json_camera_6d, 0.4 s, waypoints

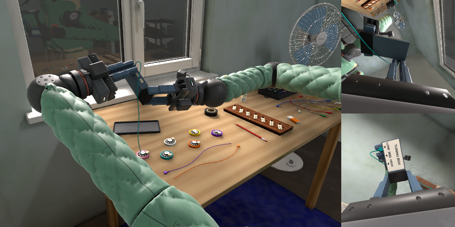R -58 -47 681, -90 7 -43, -35 46 82, 45. L -105 -120 661, 77 -38 52, -55 -81 22, 9. Camera 1223, 2 -91 -42
{"right": {"position": [-0.058, -0.047, 0.681], "rotation": [-0.256, -0.885, 0.389, -0.349, 0.460, 0.817], "gripper": 0.045}, "left": {"position": [-0.105, -0.120, 0.661], "rotation": [-0.332, 0.453, 0.828, -0.546, -0.808, 0.223], "gripper": 0.009}}

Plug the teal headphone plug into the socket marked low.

{"right": {"position": [-0.058, -0.047, 0.682], "rotation": [-0.257, -0.883, 0.394, -0.344, 0.464, 0.816], "gripper": 0.035}, "left": {"position": [-0.104, -0.120, 0.660], "rotation": [-0.330, 0.452, 0.828, -0.546, -0.808, 0.223], "gripper": 0.030}}
